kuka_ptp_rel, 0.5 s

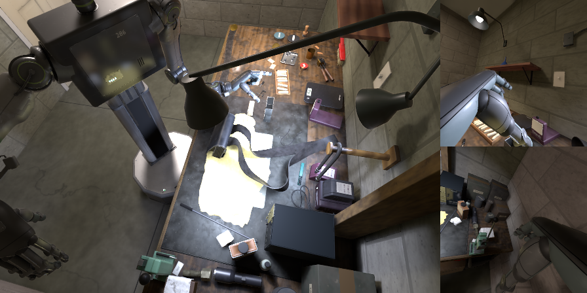R joints 37 70 121 69 -100 38, 568 -453 1289, 0 0 -100, 100 0 0, 114, tips 18 -13 147, 25 124 148, 5 125 149, -15 125 145, -33 123 122. L joints -18 3 126 -78 -63 111, 428 508 1032, 71 57 -42, 23 -74 -63, 83, tips 18 13 147, 19 -124 148, 7 -52 88, -12 -48 79, -26 -47 71. Torso joints 862. Camera 937 -168 1886, -40 30 -87, 66 75 -5

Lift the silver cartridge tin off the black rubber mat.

L: PTP_REL {A1 4.74, A2 1.69, A3 2.22, A4 12.91, A5 -17.83, A6 1.83}
L: GRIP(83.3)
